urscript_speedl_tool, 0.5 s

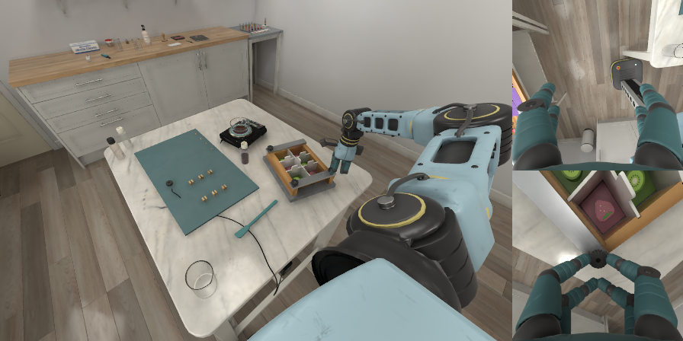R 312 559 551, 0 100 0, 29 0 96, 19, tips 19 -16 130, 19 19 131, -19 5 126, -19 -5 126. L -480 179 -109, 0 100 0, 85 0 53, 112, tips 19 66 131, 19 -66 131, -19 -66 131, -19 66 131. Base. Head -43 46. Camera 654, 0 71 70, 100 0 0

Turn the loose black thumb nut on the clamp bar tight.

speedl(in_tool([0.008, -0.022, 0.001, -0.01, 0.00, 1.31]), a=5) # right
rq_move(246) # right
set_thumb([0.000, -0.007, 0.004]) # right
set_index([0.000, 0.009, 0.007]) # right
set_middle([0.000, 0.012, 0.009]) # right
set_ring([0.000, -0.012, 0.009]) # right
speedl(in_tool([0.000, 0.000, 0.000, 0.00, 0.00, 0.00]), a=5) # left
rq_move(0) # left
set_thumb([0.000, 0.000, 0.000]) # left
set_index([0.000, 0.000, 0.000]) # left
set_middle([0.000, 0.000, 0.000]) # left
set_ring([0.000, 0.000, 0.000]) # left
set_base([0.000, 0.000, 0.000])
set_head([0.00, 0.00])
